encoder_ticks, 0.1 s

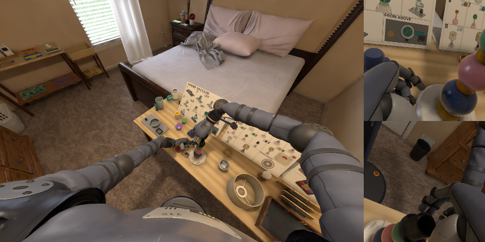R joints 69 22 -93 73 113 -72 -94, 467 -43 252, 0 1 -100, -72 69 1, 46, tips 15 16 124, 24 77 125, 6 78 126, -10 40 66, -21 39 60. L joints 28 11 -49 35 120 -42 -50, 489 9 60, -33 -71 -63, -91 42 0, 39, tips 15 -9 124, 15 -84 125, 6 -43 74, -10 -40 66, -21 -40 59. Torso joints 923. Base. Camera 125 11 857, 60 10 -79, 16 -99 0
2831,2303,984,2883,3334,1228,974,46,15,16,124,24,77,125,6,78,126,-10,40,66,-21,39,60,2366,2170,1486,2449,3415,1571,1484,39,15,-9,124,15,-84,125,6,-43,74,-10,-40,66,-21,-40,59,923,0,0,2048

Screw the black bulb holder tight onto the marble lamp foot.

2856,2201,951,2771,3326,1057,729,46,15,16,124,24,77,125,6,78,126,-10,40,66,-21,39,60,2367,2136,1494,2407,3415,1571,1452,40,15,-9,124,15,-84,125,6,-43,73,-10,-41,65,-21,-40,59,923,0,0,2048
